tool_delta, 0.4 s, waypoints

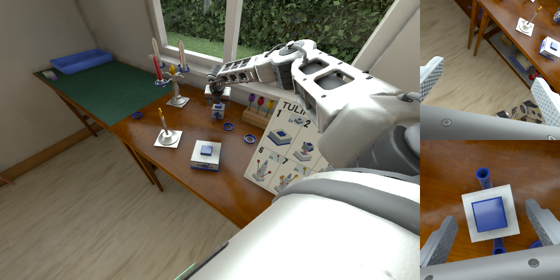R 44 436 640, 9 91 41, 98 0 -20, 85. L -431 22 -99, 0 68 73, 99 -7 7, 110. Base. Head -33 48. Camera 512, 0 74 67, 100 0 0

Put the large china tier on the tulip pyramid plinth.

R490500546500500500500 L500500500 B500500500
